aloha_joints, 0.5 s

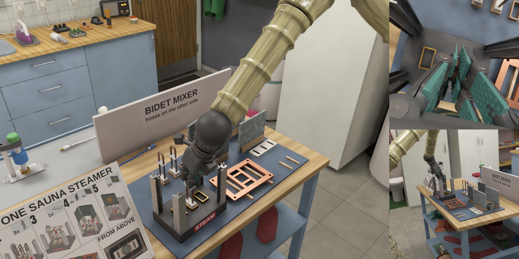R joints 129 2 49 108 94 50 106, 698 131 160, 41 -6 -91, -13 -99 1, 5. Torso joints 519. Camera 221 668 788, 54 -64 -54, -77 -64 -2
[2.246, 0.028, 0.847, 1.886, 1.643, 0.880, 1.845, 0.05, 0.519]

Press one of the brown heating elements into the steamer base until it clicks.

[2.243, 0.028, 0.849, 1.880, 1.654, 0.887, 1.832, 0.23, 0.520]
